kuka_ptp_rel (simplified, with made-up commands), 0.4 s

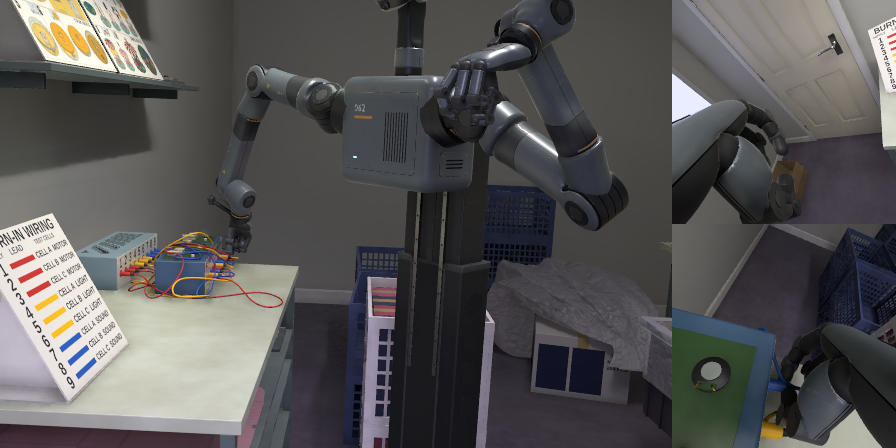R joints 38 109 -126 86 -99 17 -24, 61 -701 854, 29 -9 -95, -80 -57 -19, 0, tips 15 41 107, 25 60 108, 6 45 65, -14 42 57. L joints -7 56 56 136 81 -99 13, 390 441 1298, 20 -2 -98, -97 11 -20, 10, tips 18 -28 107, 26 -65 109, 6 -44 75, -13 -40 67. Torso joints 769. Base. Camera 1234 1111 1307, -66 -74 -16, -75 66 4

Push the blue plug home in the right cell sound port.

R: PTP_REL {A1 -0.17, A2 0.29, A3 -0.12, A4 0.17, A5 1.19, A6 -0.35, A7 -1.22}
R: GRIP(6.4)
R: SET_thumb({thumb_x 0.3, thumb_y -12.9, thumb_z 3.0})
R: SET_index({index_x 1.0, index_y 6.9, index_z 3.1})
R: SET_middle({middle_x 0.0, middle_y 0.5, middle_z 6.0})
R: SET_ring({ring_x 0.2, ring_y -0.2, ring_z 5.4})
L: PTP_REL {A1 -0.07, A2 -0.22, A3 0.36, A4 0.02, A5 0.15, A6 -0.16, A7 -0.21}
L: GRIP(10.3)
SET_base({forward 0.2, left 0.0, turn_left 0.13})
